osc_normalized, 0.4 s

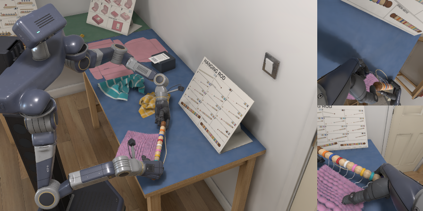R 486 -95 789, 1 59 -80, 100 4 4, 31, tips 60 -13 115, 24 31 91, 6 35 77, -11 33 60, -16 24 69. L 495 111 852, -3 -100 -10, -19 -9 98, 26, tips 16 -17 107, 17 -72 108, 7 -44 74, -10 -40 65, -22 -39 59. Base. Camera 642 -1078 1953, -11 77 -63, 99 12 -2

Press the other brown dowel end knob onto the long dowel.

[0.000, 0.000, 0.000, 0.000, 0.000, 0.000, 0.36, 0.000, 0.000, 0.000, 0.004, 0.002, -0.017, -0.006, -0.006, -0.033, 0.019, 0.032, 0.017, 0.000, 0.000, 0.000, 0.001, 0.053, 0.003, 0.000, 0.000, 0.000, 0.55, 0.006, -0.039, -0.005, 0.000, 0.000, 0.000, 0.000, 0.000, 0.000, 0.000, 0.000, 0.000, 0.000, 0.000, 0.000, 0.000, 0.000, 0.000]
